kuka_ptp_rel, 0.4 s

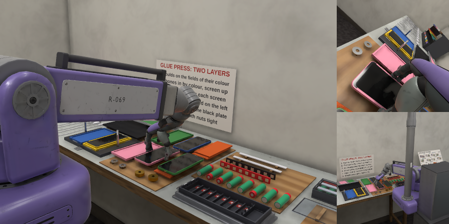R joints -4 79 38 38 -76 -95, 556 147 832, 6 0 -100, 1 100 0, 66, tips 16 6 122, 24 88 123, 6 88 123, -8 28 64, -17 31 56. Torso joints 633. Base. Camera -128 -519 1237, 71 65 -27, 68 -73 2

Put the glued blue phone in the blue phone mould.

PTP_REL {A1 0.03, A2 -0.18, A3 -1.3, A4 0.03, A5 0.12, A6 -0.14}
GRIP(51.9)
